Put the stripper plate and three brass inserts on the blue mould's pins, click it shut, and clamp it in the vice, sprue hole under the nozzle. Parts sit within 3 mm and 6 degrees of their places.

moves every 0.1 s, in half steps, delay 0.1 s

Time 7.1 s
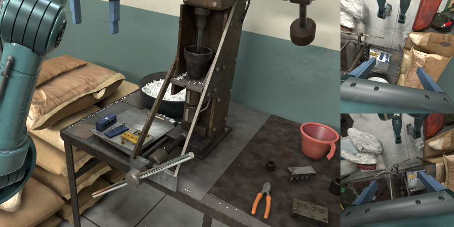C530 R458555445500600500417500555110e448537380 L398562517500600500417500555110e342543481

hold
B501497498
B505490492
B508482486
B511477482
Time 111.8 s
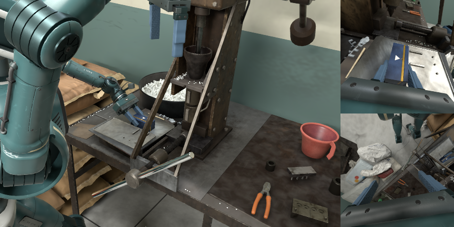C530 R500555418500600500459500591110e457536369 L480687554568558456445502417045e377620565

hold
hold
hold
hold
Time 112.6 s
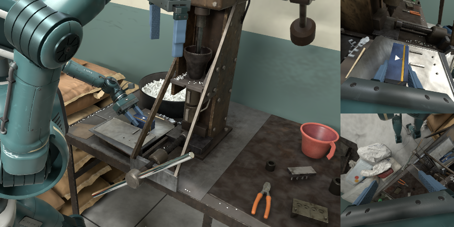C530 R500555418500600500459500591110e457536369 L480687554568558456445502417045e377620565

hold
hold
hold
hold
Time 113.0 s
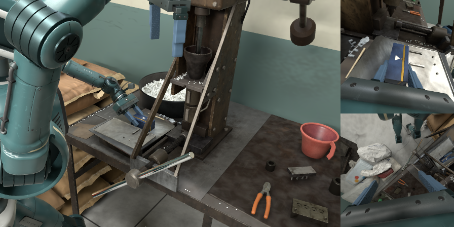C530 R500555418500600500459500591110e457536369 L480687554568558456445502417045e377620565

hold
hold
hold
hold
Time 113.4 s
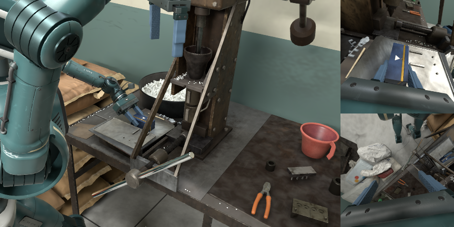C530 R500555418500600500459500591110e457536369 L480687554568558456445502417045e377620565

hold
hold
L503494503
L508482503
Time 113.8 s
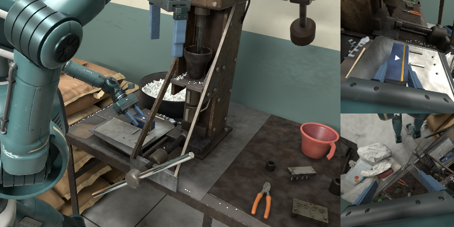C530 R500555418500600500459500591110e457536369 L480687554568558456445502417045e377620565

L532470509
L562462515497498497500
L581468518
L587484519495498497500
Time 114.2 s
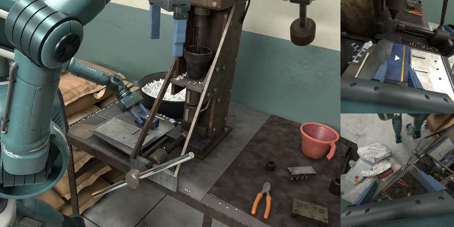C530 R500555418500600500459500591110e457537369 L486684556567560456445501417045e383620565

L566492513
L534494507
L512494505
L505494503
